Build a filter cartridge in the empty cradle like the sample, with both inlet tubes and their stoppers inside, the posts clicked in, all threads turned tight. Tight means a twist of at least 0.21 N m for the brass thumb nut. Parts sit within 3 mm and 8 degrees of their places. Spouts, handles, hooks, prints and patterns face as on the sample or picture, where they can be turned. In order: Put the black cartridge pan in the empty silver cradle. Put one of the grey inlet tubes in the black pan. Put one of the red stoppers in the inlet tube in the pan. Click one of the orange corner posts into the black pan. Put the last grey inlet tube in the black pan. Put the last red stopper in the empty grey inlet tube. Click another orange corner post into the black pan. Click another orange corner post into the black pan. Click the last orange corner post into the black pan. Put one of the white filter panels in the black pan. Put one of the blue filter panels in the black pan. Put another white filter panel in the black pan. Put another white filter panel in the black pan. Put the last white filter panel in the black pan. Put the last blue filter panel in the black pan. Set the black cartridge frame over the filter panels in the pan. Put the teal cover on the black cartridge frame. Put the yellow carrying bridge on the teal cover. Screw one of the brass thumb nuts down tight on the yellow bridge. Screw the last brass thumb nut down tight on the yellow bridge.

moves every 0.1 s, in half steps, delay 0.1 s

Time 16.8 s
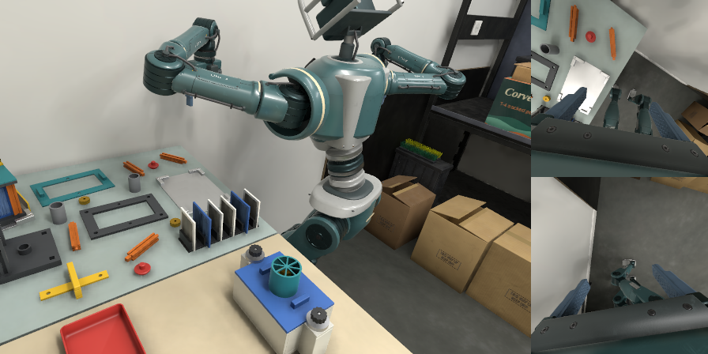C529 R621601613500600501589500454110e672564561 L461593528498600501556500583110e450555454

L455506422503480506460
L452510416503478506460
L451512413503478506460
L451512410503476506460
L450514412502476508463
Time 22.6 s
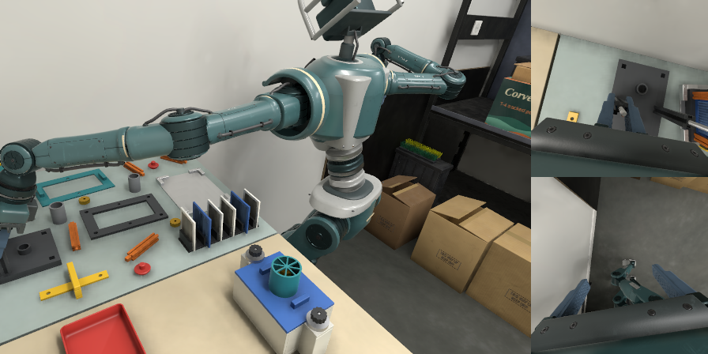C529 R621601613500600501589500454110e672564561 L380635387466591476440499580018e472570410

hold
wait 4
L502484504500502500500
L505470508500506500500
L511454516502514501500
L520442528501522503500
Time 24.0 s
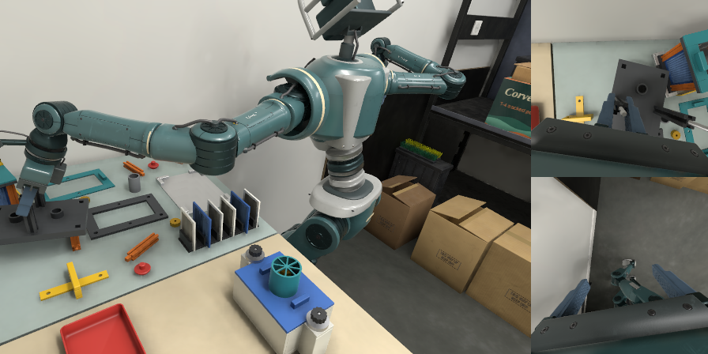C529 R621601613500600501589500454110e672564561 L391616404460590487469500595018e487570399

L561476582500536500500
L562482583500536500500e541510482
L562486583503536499500e533514487
L563490586501536498500
L563494586501536498500
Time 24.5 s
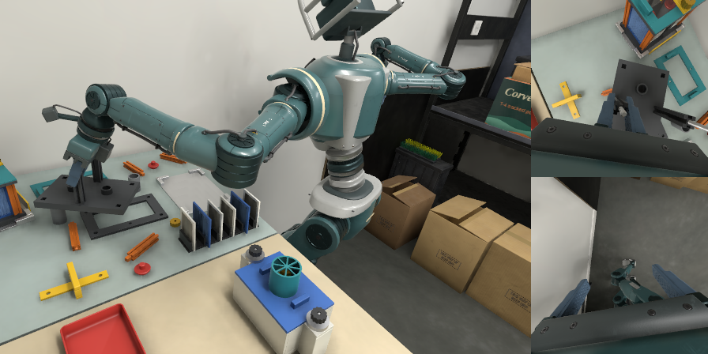C529 R621601613500600501589500454110e672564561 L410610428457590502506501600018e500572393

L564498584501536498500
L564500584501534498500e515504495
L563502586501536498500e509506496
L564506584503536499500e508506498
L565510583503534499500e502504501
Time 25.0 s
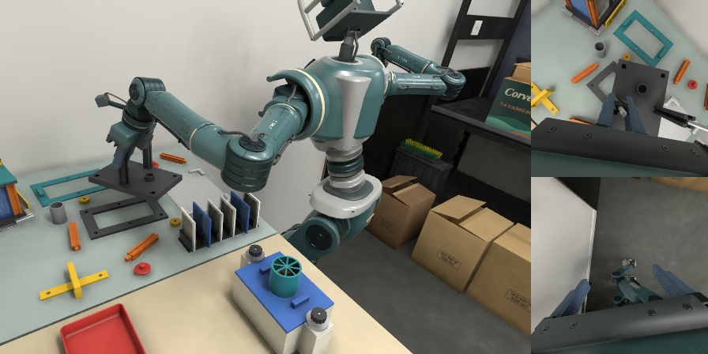C529 R621601613500600501589500454110e672565561 L427610451461591516539501592018e504573392

L565514583501536498500e494500503
L564520584501536498500e485498505
L560524579501534498500e485498503
L558532574501534498500
L552538565500534500500
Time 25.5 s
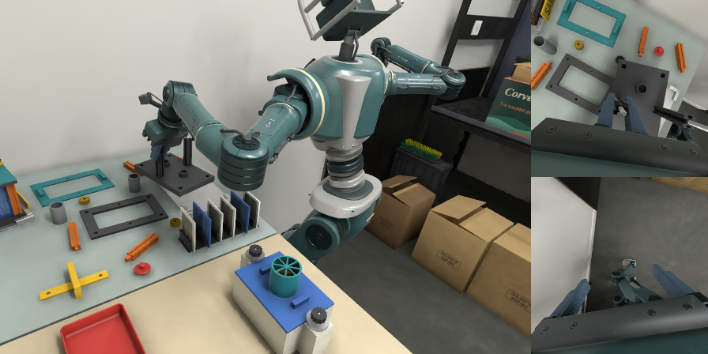C529 R621601613500600501589500454110e672564561 L444617473468591528567501575018e500573393

L540544549500530500500
L529542533501522498500
L517532519501514498500
L508520510501510498500
L503510502
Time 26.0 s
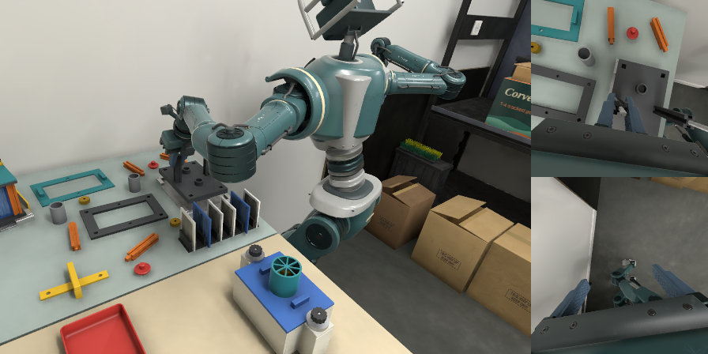C529 R621601613500600501589500454110e672564561 L451627482474591533580500560018e496571394

hold
L500498500
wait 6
L500500500
hold
hold
hold
L502512501
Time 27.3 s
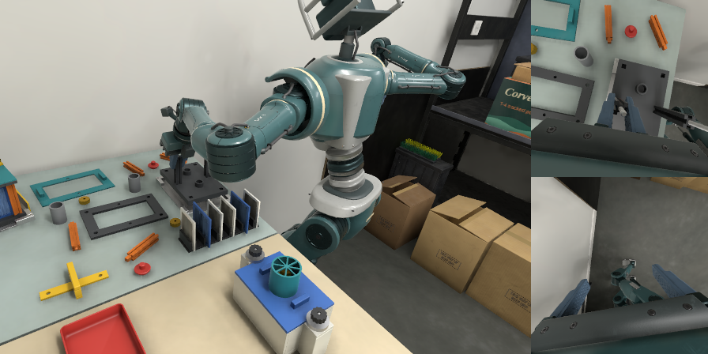C529 R621601613500600501589500454110e672564561 L451627482475591533580500560018e496571394

L503522502501500498500
L503516502
L500506500
L500504500
L500504500
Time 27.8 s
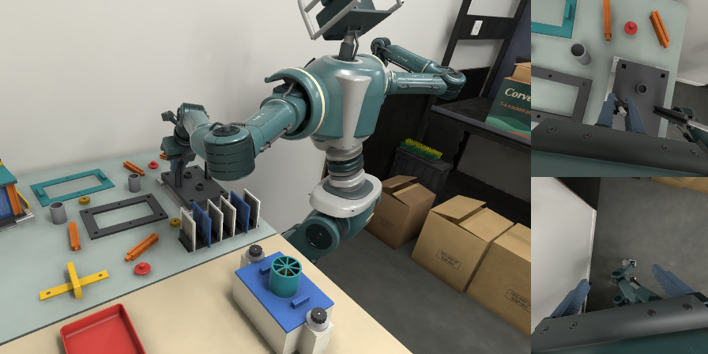C529 R621601613500600501589500454110e672564561 L451631482475591534580500560018e495570395

L500504500
L501506498
L501508498
L501510498
hold
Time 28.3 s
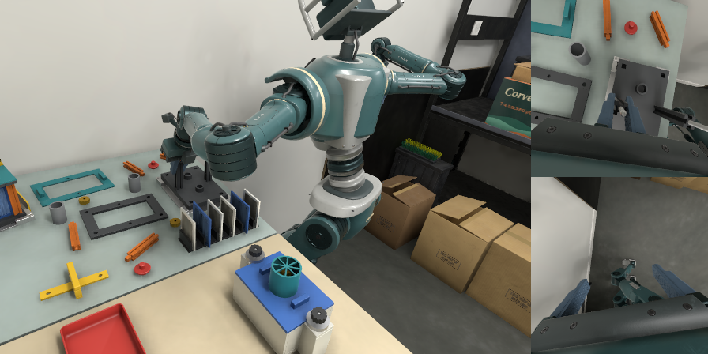C529 R621601613500600501589501454110e672564561 L451632482474590535580499560018e496570394

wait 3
L500502500
hold
hold
L502504501
L501504503
hold
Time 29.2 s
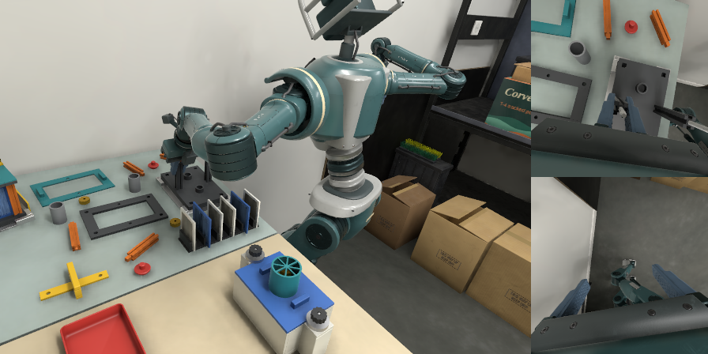C529 R621601613500600501589501454110e672564561 L452632482475590535580499560018e496570394

L499502502
hold
L497502501
L498502499
hold
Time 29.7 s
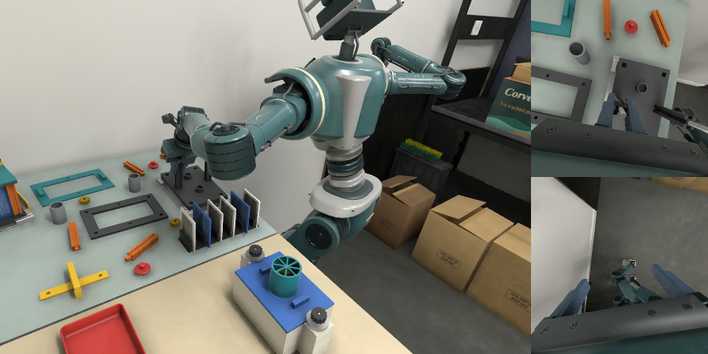C529 R621601613500600501589501454110e672564561 L451632482475590535580499560018e495570395

L501502498
Le500508500
L501504498
hold
L500504500
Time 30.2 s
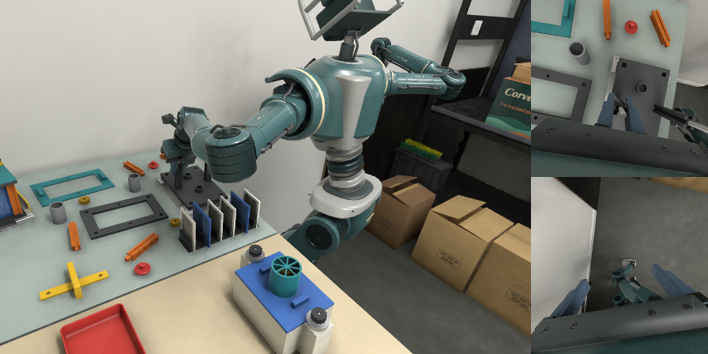C529 R621601613500600501589501454110e672565561 L451632482475590535580499560018e496571394

L500504500
hold
hold
L500506500
L500508500
L500510500
L500512500
L500514500
L500516500
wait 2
L500504500
L501494498
L504488498494500494500
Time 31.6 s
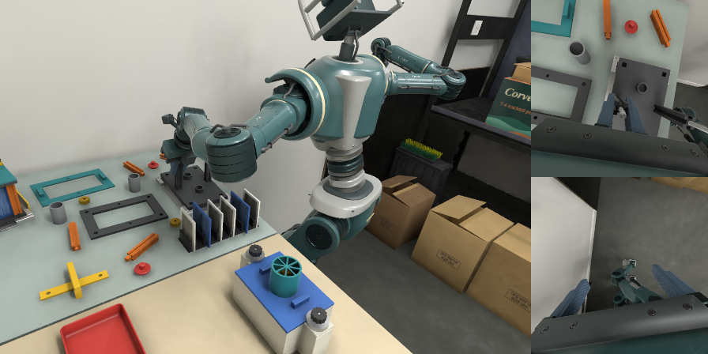C529 R621601613500600501589500454110e672565561 L451632482475591534580499560018e496571394

L503486499494500494500
L500490500
L500496500500500500500
hold
hold
L500502500
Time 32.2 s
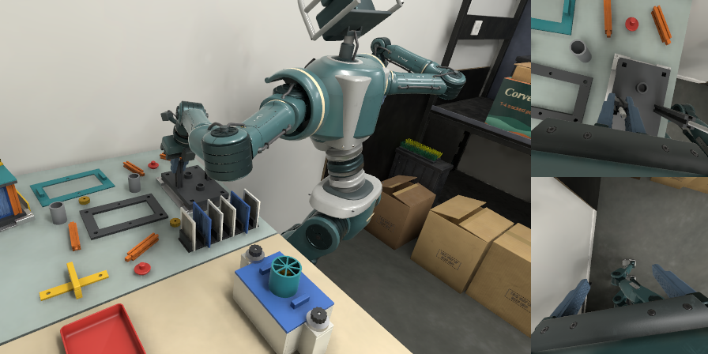C529 R621601613500600501589500454110e672565561 L452630481477592531580499560018e494571395

L499506502
L499506502
L500506500
L500506500
L500508500
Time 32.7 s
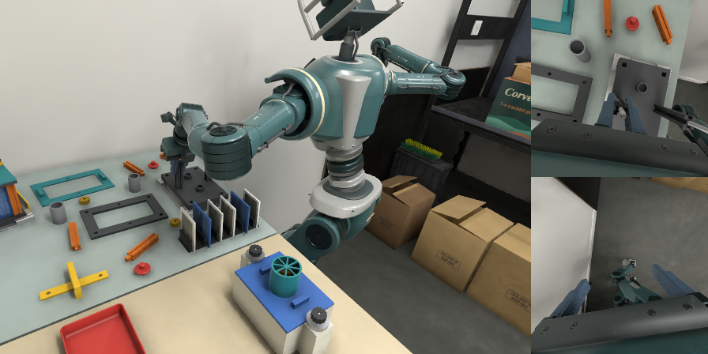C529 R621601613500600501589500454110e672565561 L452632482477592531580500560018e493571395

L502508501
L502506501
L500506500
L501506498
hold
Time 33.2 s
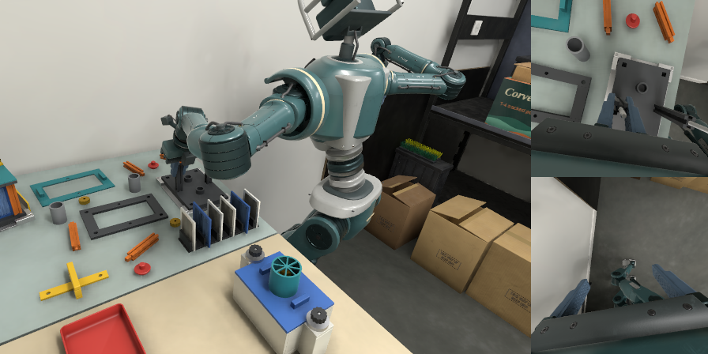C529 R621601613500600501589500454110e672565561 L452634482477592531580499560018e493570396

hold
L501504498
L500502500500500500518
hold
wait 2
L501500498
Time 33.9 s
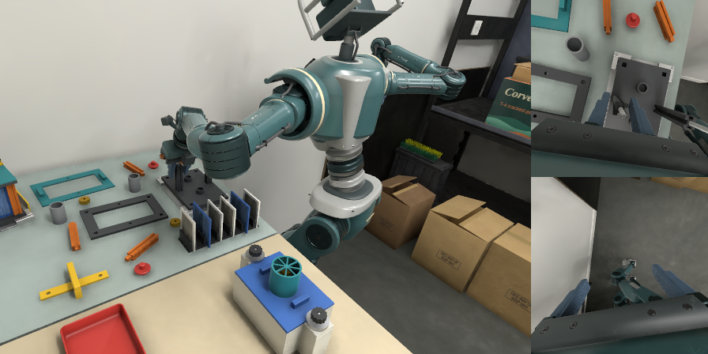C529 R621601613500600501589500454110e672565561 L452634482477592531580499560036e493570396

hold
hold
hold
L500486500
L500472500
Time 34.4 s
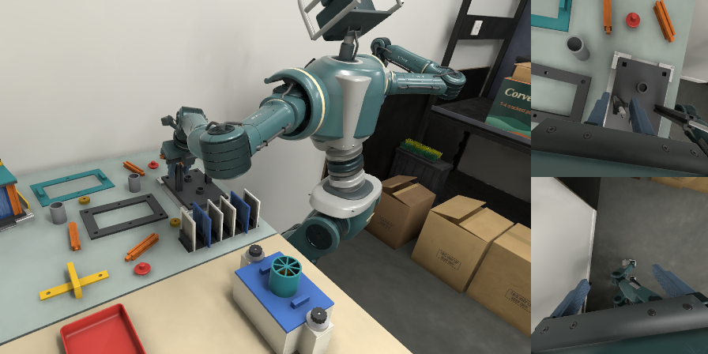C529 R621601613500600501589500454110e672565561 L452633482477592531580499560036e493570395

L500458500
L500446500498500499500
L498432499495500497500
L498420499491500495500e476508514
L497410498488500493500
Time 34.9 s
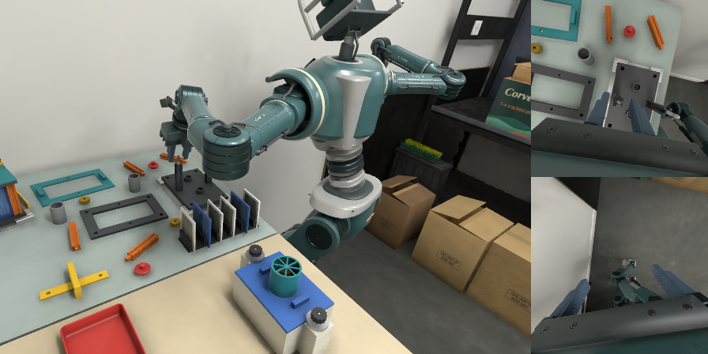C529 R621601613500600501589500454110e672565561 L452616481479594528580500560036e492571396

L494406499487498490500
L490406501487498490500
L483406501487500490500
L468418502487500490500
L455438506487500490500
